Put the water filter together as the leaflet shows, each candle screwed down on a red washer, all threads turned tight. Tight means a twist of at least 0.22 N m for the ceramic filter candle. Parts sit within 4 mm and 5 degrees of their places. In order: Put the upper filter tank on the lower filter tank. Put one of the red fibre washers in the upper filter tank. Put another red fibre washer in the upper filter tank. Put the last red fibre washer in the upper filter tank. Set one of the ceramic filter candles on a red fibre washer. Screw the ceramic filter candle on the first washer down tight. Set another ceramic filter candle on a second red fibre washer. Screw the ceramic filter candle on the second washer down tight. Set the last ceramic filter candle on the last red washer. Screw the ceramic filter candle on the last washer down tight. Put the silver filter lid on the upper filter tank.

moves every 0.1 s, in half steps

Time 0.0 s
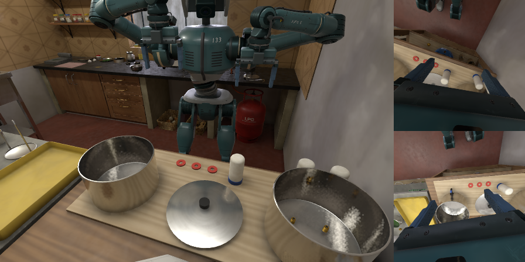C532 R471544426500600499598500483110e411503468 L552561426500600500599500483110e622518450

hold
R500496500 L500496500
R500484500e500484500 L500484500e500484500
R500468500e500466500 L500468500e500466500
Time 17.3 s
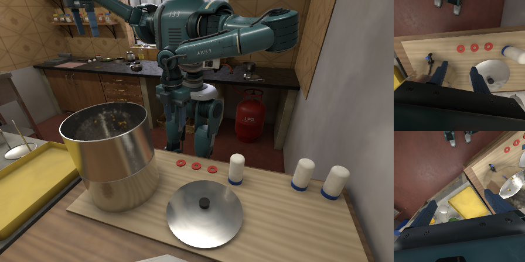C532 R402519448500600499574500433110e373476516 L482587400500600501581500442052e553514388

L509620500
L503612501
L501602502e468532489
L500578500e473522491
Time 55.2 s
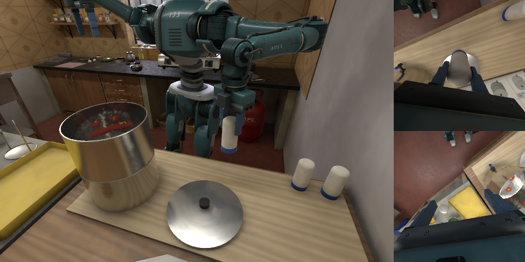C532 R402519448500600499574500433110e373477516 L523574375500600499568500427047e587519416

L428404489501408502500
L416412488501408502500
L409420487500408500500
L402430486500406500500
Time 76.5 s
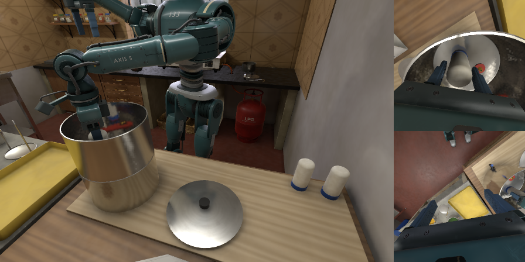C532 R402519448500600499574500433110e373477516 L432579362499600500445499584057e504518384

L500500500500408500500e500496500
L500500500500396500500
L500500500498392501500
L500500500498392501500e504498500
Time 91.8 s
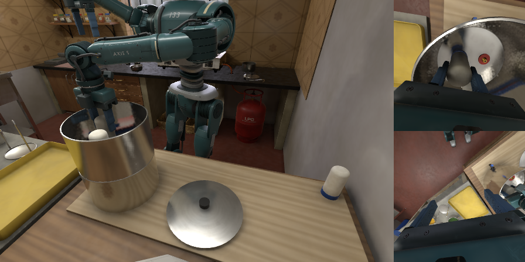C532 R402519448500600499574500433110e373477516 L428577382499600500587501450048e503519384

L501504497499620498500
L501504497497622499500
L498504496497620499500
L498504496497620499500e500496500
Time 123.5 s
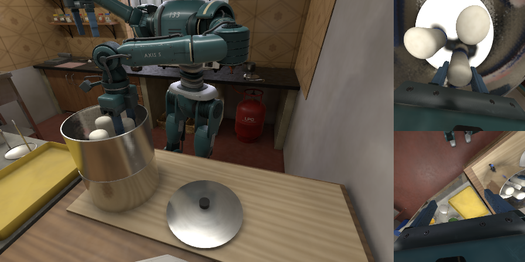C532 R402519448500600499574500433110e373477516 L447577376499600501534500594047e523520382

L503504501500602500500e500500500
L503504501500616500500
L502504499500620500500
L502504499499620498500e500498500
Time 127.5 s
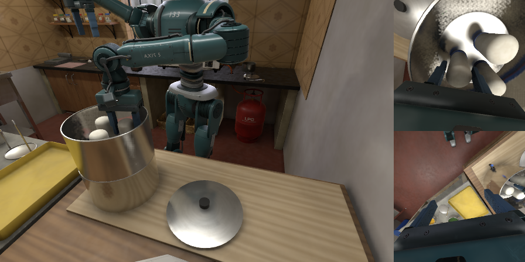C532 R402519448500600499574500433110e373477516 L447578376499600499400499497056e522519382

Re502500499 L500500500501382502500e500498500
L502500499500382500500
L500500500500382500500
L501500502501384502500e500502500
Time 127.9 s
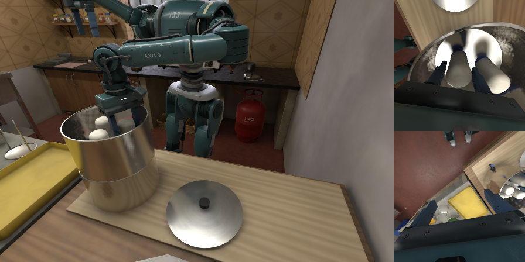C532 R402519448500600499574500433110e373477516 L447578376499600499438499421056e522519382

L500500500501382502500
L500500500502382499500e500498500
L500502500502384499500
L500500500500384500500
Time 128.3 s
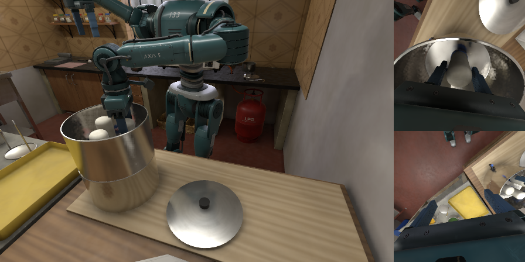C532 R402519448500600499574500433110e373477516 L447578376500600500521500402056e522519382

L500500500501384502500e504498500
L500500500501382502500
L500500500500380500500
L500500500500382500500
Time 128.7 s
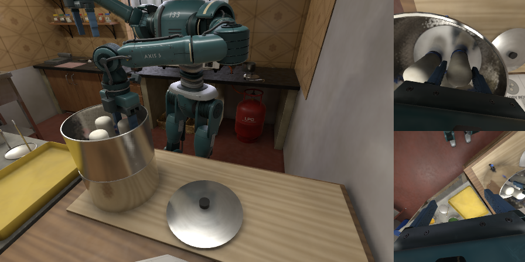C532 R402519448500600499574500433110e373477516 L447578376499600500589501454056e522520382

L500500500500382500500e500500500
L500500500500382500500
L500500500501382502500e497496499
L500500500501382502500
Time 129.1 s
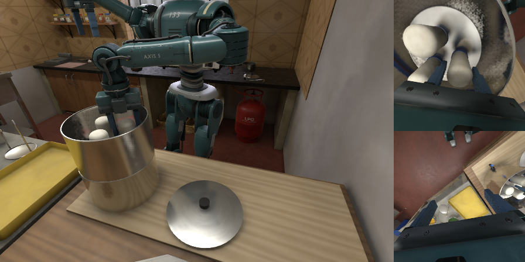C532 R402519448500600499574500433110e373477516 L447578376499600500592500539056e522520382

L500500500500384500500
L501500502500386500500
L500500500500410500500e500496500
L500500500500436500500
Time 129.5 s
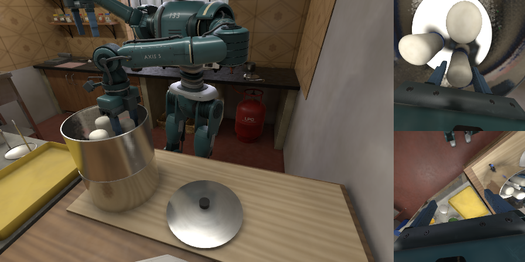C532 R402519448500600499574500433110e373477516 L447578376500600500537500593056e522520382

L500500500500466500500
hold
hold
L500500500500502500482
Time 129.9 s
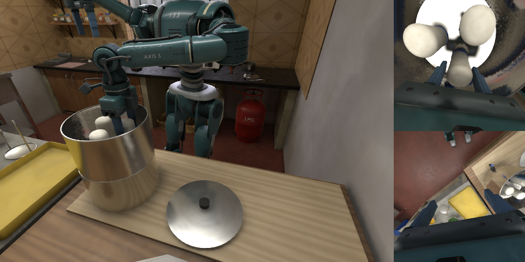C532 R402519448500600499574500433110e373477516 L447578376500600500522500597056e522520382

hold
hold
hold
L500500500498506501500
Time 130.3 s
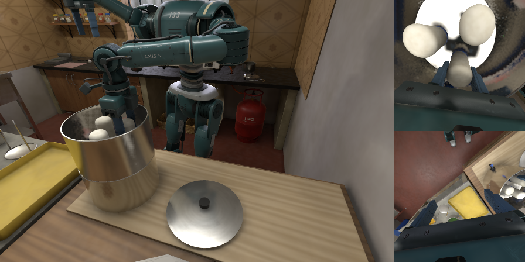C532 R402519448500600499574500433110e373477516 L447578376500600500523500597047e522520382

L500500500498538501500
L500500500500576500500
L500500500500602500500
L500500500500614500500e500498500
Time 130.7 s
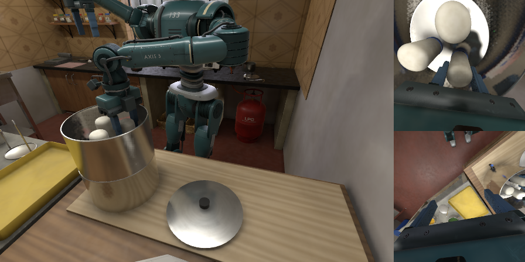C532 R402519448500600499574500433110e373477516 L447578376500600500566500575047e522520382

L500500500500618500500
L500500500500620500500
L500500500500622500500e500498500
L500500500500620500500
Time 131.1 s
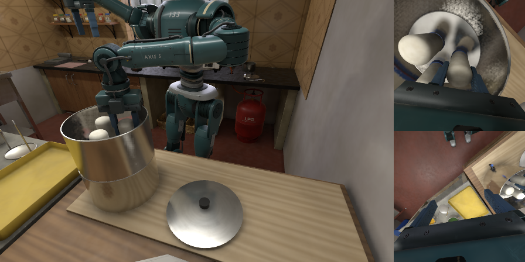C532 R402519448500600499574500433110e373477516 L447578376499600500600501496047e522520382

L500500500500620500500
L500500500498620501500e497496499
L500500500498620501500
L500500500497620499500
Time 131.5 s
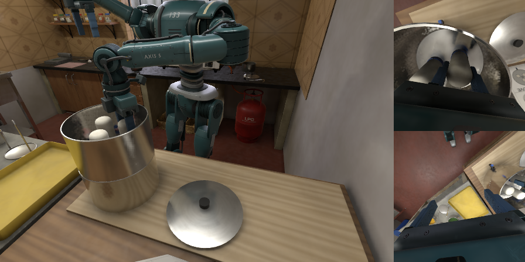C532 R402519448500600499574500433110e373477516 L447578376499600500560501420047e522519382

L500500500499620498500
L500500500497620499500e500496500
L500500500497620499500
L500500500497622499500
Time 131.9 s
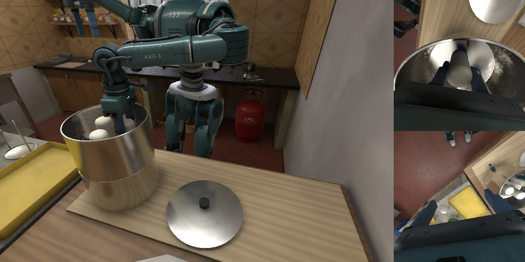C532 R402519448500600499574500433110e373477516 L447578376499600501475500403047e522519382

L500500500497622499500e500498500
L499500498498620501500
L499500498498620501500
L499500498498620501500e497494499
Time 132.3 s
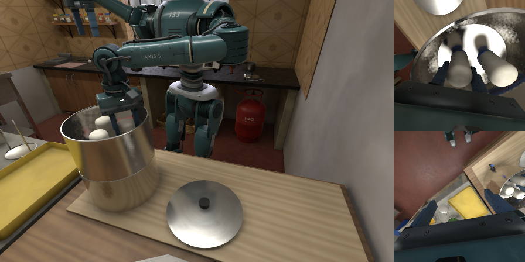C532 R402519448500600499574500433110e373477516 L447578376500600501409500459047e522520382

L499500498498620501500
L499500498498618501500
L499500498498618501500
L499500498498618501500e500498500
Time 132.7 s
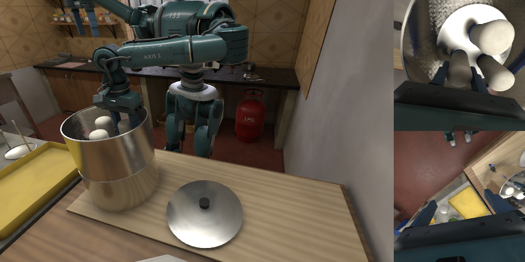C532 R402519448500600499574500433110e373477516 L447578376500600500411500545047e522519382

L499500498498610501500
L499500498498596501500
L499500498498574501500
L499498498498548501500
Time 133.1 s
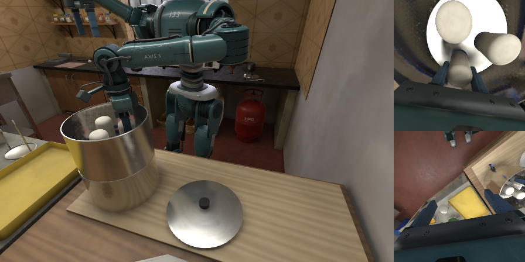C532 R402519448500600499574500433110e373477516 L447578376500600500462500592047e522519382

L499498498498528501500
L499498498498514501510
L499498498498506501509
hold
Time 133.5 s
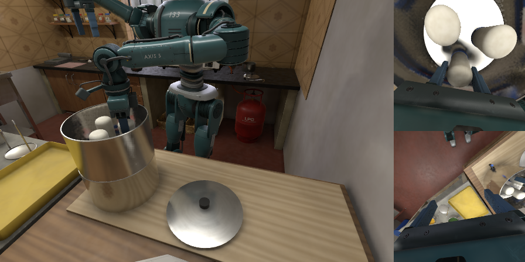C532 R402519448500600499574500433110e373477516 L447578376499600500475500597056e522519382

L501502502500500500500
L501502502500494500500e497492499
L500502500500462500500
L500498500500424500500
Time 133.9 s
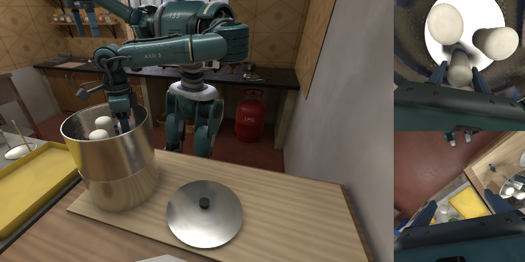C532 R402519448500600499574500433110e373477516 L447578376499600500464500593056e522518381

L500500500500400500500
L501500502500388500500e500498500
L500500500501384502500
L500500500501384502500
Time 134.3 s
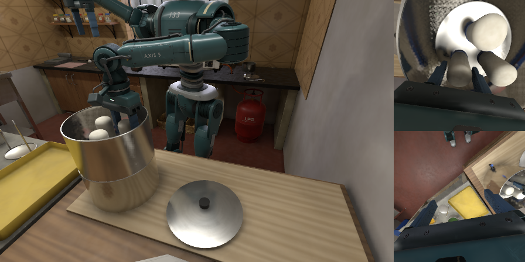C532 R402519448500600499574500433110e373477516 L447578376499600500408499539056e522519382

L500502500500384500500e500500500
L500500500500384500500
L498498501501382502500
L500500500501382502500e500502500
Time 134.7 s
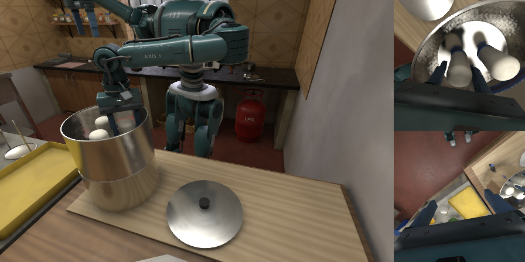C532 R402519448500600499574500433110e373477516 L447578376499600500411499454056e522519382

L500500500500384500500
L500500500500382500500e500498500
L500500500500382500500
L500500500501382502500
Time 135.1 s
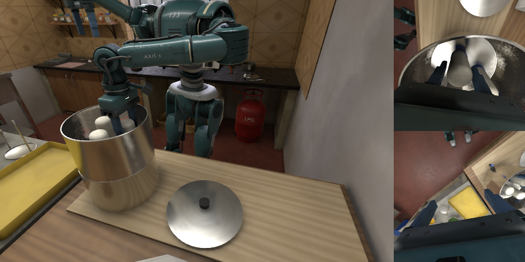C532 R402519448500600499574500433110e373477516 L447578376499600499478499403056e522519382

L500500500501382502500e500500500
L500500500501382502500
L500500500500384500500e500498500
L500502500502384499500
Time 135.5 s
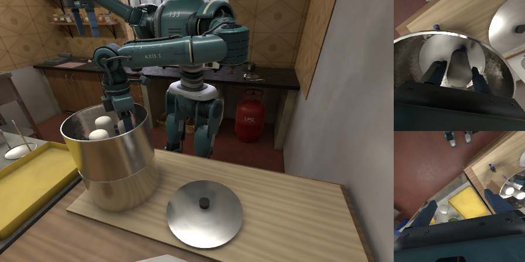C532 R402519448500600499574500433110e373477516 L447578376499600499561500421056e522519382

L500500500501384502500
L500500500501384502500e504498500
L500500500501382502500
L500500500500382500500
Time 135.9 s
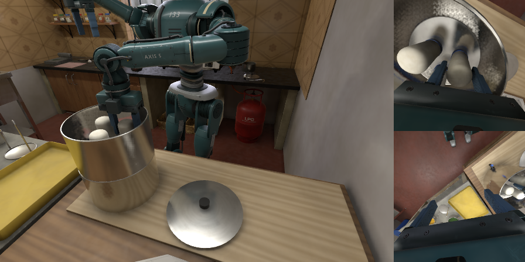C532 R402519448500600499574500433110e373477516 L447578376499600500600501495056e522520382

L500500500500382500500e500500500
L500500500500382500500
L500500500501382502500
L500500500501386502500e500500500
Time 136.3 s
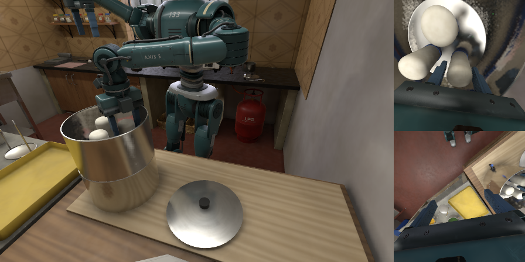C532 R402519448500600499574500433110e373477516 L447578376499600500567501574056e522520382

L500500500500410500500
L500500500500438500500
L500500500500468500500
L500500500500488500500
